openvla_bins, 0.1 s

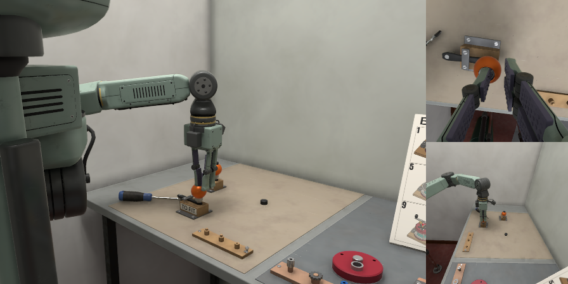R -25 100 961, 0 97 24, 81 14 -56, 20. Camera 409, 0 -97 -22

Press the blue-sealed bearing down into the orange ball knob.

128 128 128 128 128 128 43
